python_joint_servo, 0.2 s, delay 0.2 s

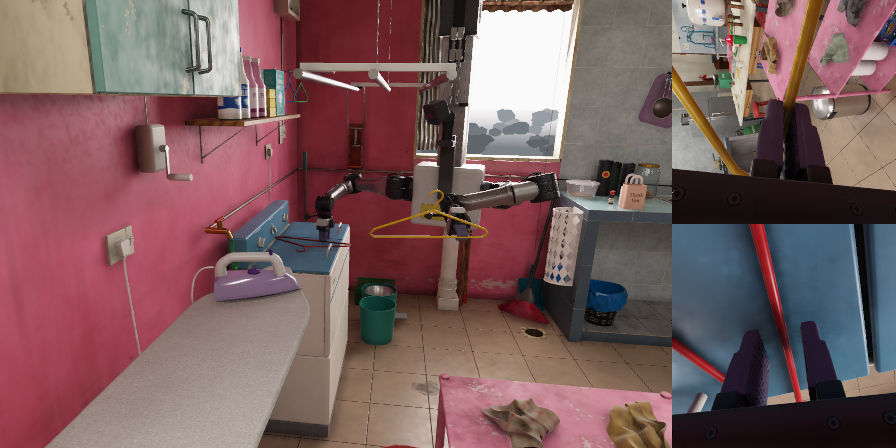R joints 97 133 -109 130 77 -83 86, 130 -565 25, 0 0 -100, -100 -6 0, 29. L joints 109 27 -109 114 38 -98 21, 590 133 243, 85 37 -38, -35 -15 -93, 6. Torso joints 242. Base. Camera 2154 280 683, -90 -35 -26, -36 93 1
right.servo_j([1.694, 2.319, -1.908, 2.274, 1.346, -1.443, 1.494])
right.gripper.move(0.029)
left.servo_j([1.900, 0.471, -1.898, 1.989, 0.658, -1.716, 0.360])
left.gripper.move(0.006)
torso.move(0.242)
base.move(0.000, 0.000, 0.000)

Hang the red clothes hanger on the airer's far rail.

right.servo_j([1.694, 2.312, -1.949, 2.263, 1.321, -1.408, 1.499])
right.gripper.move(0.028)
left.gripper.move(0.000)
